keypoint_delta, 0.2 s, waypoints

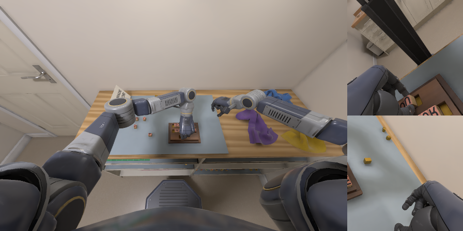R 253 554 416, 0 100 0, -50 0 87, 16, tips 15 25 124, 15 69 125, 6 43 74, -10 40 66, -22 39 60. L 50 602 289, 0 100 0, -1 0 100, 7, tips 15 -31 124, 15 -61 125, 7 -45 62, -11 -43 56, -22 -42 51. Base. Head 0 54. Camera 664, 0 82 58, 100 0 0

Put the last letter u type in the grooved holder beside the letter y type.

R500500500t500500500i500500500m500500500r500501499l500500500 L501505500501500494501500507t501488497i501510497m500500500r500500500l500500500 B500500500 E500500
